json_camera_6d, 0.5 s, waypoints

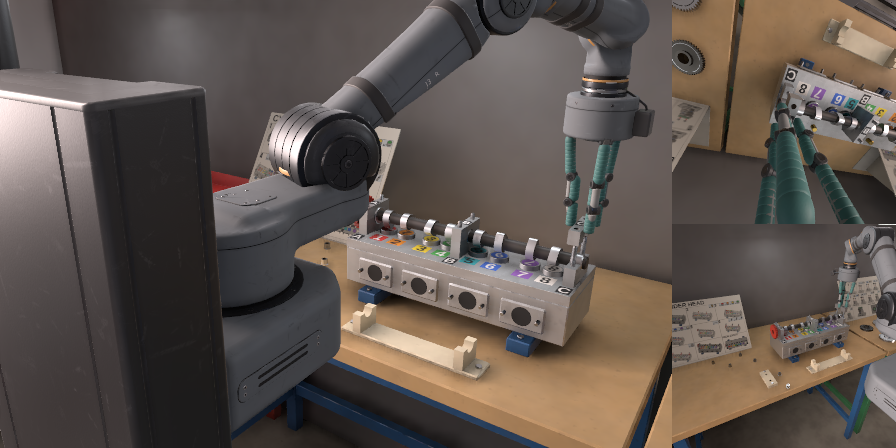R 400 -6 952, 1 94 35, -91 15 -38, 28. Base. Camera 1359, 0 -94 -34
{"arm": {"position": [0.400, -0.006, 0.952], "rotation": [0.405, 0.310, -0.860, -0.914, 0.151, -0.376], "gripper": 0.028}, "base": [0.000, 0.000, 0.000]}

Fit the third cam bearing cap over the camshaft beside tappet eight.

{"arm": {"position": [0.402, 0.002, 0.954], "rotation": [0.393, 0.310, -0.866, -0.919, 0.139, -0.368], "gripper": 0.017}, "base": [0.000, 0.000, 0.000]}
